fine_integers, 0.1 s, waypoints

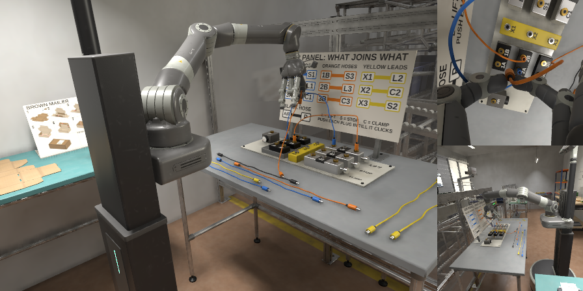R 744 43 234, 2 -16 -99, -98 -20 1, 5, tips 0 -16 159, 30 108 170, 0 12 162, -30 95 176. Base. Camera -375 -801 521, 58 75 -32, 77 -63 -8
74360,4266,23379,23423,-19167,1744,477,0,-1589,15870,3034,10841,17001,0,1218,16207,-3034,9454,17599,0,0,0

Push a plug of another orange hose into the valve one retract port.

76155,3689,17222,27316,-13346,2752,0,0,446,14459,3034,10853,16989,0,-1982,13762,-3034,9546,17525,37,1,-3
